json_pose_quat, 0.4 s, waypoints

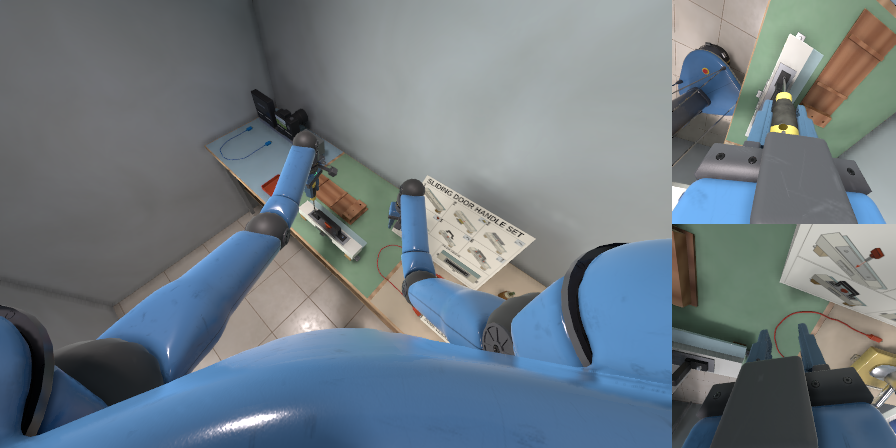R 541 -300 893, 0 0 -100, -33 -94 0, 40. L 668 29 1000, 0 0 -100, 83 -56 0, 33. Base. Camera 98 -7 1684, 51 -5 -86, -10 -100 0
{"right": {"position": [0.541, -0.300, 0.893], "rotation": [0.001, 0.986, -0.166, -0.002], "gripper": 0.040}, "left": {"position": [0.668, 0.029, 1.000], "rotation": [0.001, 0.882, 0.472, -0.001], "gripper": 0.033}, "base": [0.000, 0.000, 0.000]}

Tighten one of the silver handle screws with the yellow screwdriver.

{"right": {"position": [0.541, -0.300, 0.894]}, "left": {"position": [0.670, 0.028, 1.000], "rotation": [0.000, 0.593, 0.805, -0.002], "gripper": 0.023}, "base": [0.000, 0.000, 0.001]}
